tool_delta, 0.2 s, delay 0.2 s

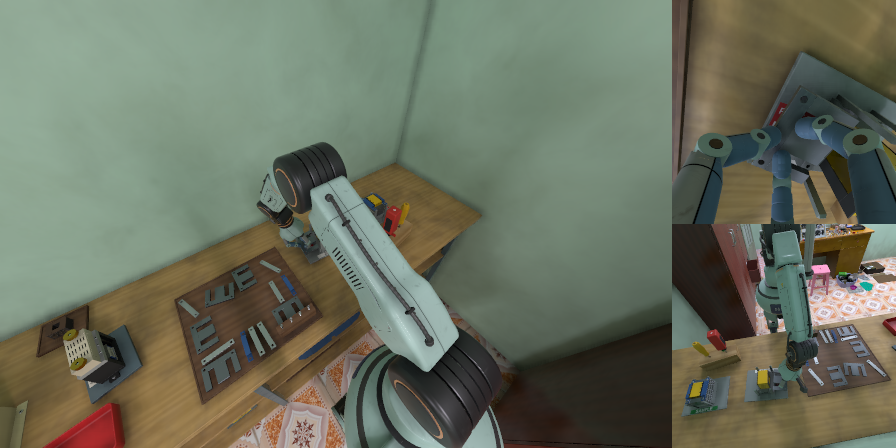R -137 715 558, 25 96 13, 85 -28 44, 20, tips 0 -12 145, 20 8 146, -18 8 147. Base. Camera 768, 0 73 68, 100 0 0

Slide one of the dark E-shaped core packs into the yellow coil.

R502508502500500499485t500515491i475489485m526487484
